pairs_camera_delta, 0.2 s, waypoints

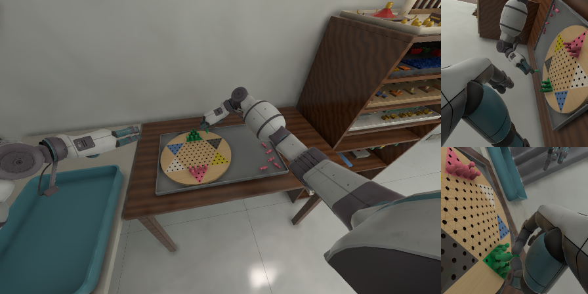R -84 -108 902, -48 35 81, -77 28 -57, 0, tips 24 44 133, 29 70 136, 9 55 78. L -373 -17 595, -10 -9 99, -92 38 -6, 119, tips 21 14 152, 30 -130 154, 6 -130 154. Base. Camera 686, 0 -69 -72

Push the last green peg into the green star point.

R: position x=-29 y=+6 z=-1 rotation rx=+16.0 ry=-8.7 rz=-4.1 grip=+1 thumb thumb_x=+2 thumb_y=+10 thumb_z=-4 index index_x=+1 index_y=-10 index_z=-5 middle middle_x=+0 middle_y=+0 middle_z=+0 | L: position x=+0 y=+0 z=+0 thumb thumb_x=+0 thumb_y=+0 thumb_z=+0 index index_x=+0 index_y=+0 index_z=+0 middle middle_x=+0 middle_y=+0 middle_z=+0 | base forward=+0 left=+0 turn_left=+0.0
